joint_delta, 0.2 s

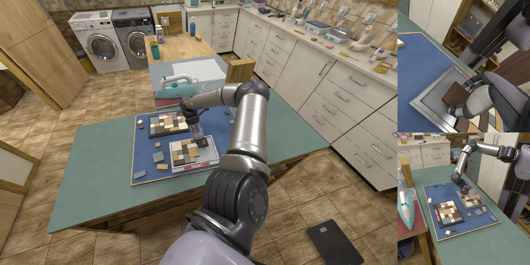R joints 136 75 11 91 122 91 47, 290 -402 54, -15 -14 -98, -72 70 0, 31, tips 13 8 105, 12 67 105, 5 38 53, -8 36 46. Torso joints 828. Base. Head -57 52. Camera 91 -66 633, 34 -51 -79, -84 -55 0

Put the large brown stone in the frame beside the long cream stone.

R461488510493509474489485t500512499i501488499m500500500r500500500 B500500500
